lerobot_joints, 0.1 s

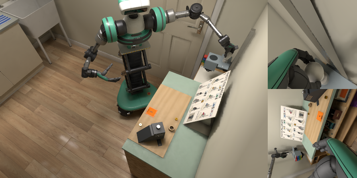R joints -10 37 30 114 115 -89 65, 347 -250 1103, -22 96 16, 71 27 -65, 96, tips 15 -12 123, 21 106 124, 4 106 125, -13 107 122, -28 104 102. L joints -30 102 15 76 64 -77 108, 396 713 1014, 9 8 -99, 29 -96 -5, 49, tips 16 -19 124, 23 -82 126, 5 -82 126, -10 -40 61, -21 -40 55. Torso joints 317. Base. Camera 1228 -334 2064, -57 14 -81, 29 95 -4
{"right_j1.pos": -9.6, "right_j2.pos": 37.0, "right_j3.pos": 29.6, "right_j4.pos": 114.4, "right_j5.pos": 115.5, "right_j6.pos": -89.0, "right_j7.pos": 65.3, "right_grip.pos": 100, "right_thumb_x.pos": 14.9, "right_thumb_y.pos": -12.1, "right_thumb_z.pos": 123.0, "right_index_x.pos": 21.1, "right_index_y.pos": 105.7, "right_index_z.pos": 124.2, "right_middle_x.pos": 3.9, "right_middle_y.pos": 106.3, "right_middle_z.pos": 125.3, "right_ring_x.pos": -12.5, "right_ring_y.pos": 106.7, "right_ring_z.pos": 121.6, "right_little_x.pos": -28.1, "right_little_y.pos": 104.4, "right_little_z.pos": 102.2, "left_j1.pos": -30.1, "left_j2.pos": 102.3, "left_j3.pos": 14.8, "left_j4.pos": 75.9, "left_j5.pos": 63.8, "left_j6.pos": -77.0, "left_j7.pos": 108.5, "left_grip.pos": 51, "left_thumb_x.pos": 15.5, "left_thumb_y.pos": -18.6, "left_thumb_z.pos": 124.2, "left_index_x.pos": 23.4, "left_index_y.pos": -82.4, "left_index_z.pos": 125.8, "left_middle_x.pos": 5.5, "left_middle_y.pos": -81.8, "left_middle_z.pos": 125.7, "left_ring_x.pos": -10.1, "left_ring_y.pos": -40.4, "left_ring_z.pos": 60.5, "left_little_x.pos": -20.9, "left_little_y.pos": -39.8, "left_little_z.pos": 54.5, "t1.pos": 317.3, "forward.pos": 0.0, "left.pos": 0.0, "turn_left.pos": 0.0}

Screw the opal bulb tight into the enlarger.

{"right_j1.pos": -9.4, "right_j2.pos": 37.1, "right_j3.pos": 29.5, "right_j4.pos": 114.3, "right_j5.pos": 115.5, "right_j6.pos": -89.0, "right_j7.pos": 65.4, "right_grip.pos": 100, "right_thumb_x.pos": 14.9, "right_thumb_y.pos": -12.0, "right_thumb_z.pos": 123.1, "right_index_x.pos": 21.1, "right_index_y.pos": 105.6, "right_index_z.pos": 124.3, "right_middle_x.pos": 3.9, "right_middle_y.pos": 106.3, "right_middle_z.pos": 125.3, "right_ring_x.pos": -12.6, "right_ring_y.pos": 106.7, "right_ring_z.pos": 121.6, "right_little_x.pos": -28.2, "right_little_y.pos": 104.3, "right_little_z.pos": 102.2, "left_j1.pos": -16.9, "left_j2.pos": 83.2, "left_j3.pos": 20.3, "left_j4.pos": 83.3, "left_j5.pos": 42.9, "left_j6.pos": -78.4, "left_j7.pos": 85.5, "left_grip.pos": 35, "left_thumb_x.pos": 16.4, "left_thumb_y.pos": -35.2, "left_thumb_z.pos": 121.1, "left_index_x.pos": 22.6, "left_index_y.pos": -74.6, "left_index_z.pos": 125.4, "left_middle_x.pos": 5.8, "left_middle_y.pos": -74.0, "left_middle_z.pos": 124.2, "left_ring_x.pos": -10.1, "left_ring_y.pos": -41.5, "left_ring_z.pos": 58.1, "left_little_x.pos": -20.8, "left_little_y.pos": -39.8, "left_little_z.pos": 53.0, "t1.pos": 316.4, "forward.pos": 0.0, "left.pos": 0.0, "turn_left.pos": 0.1}
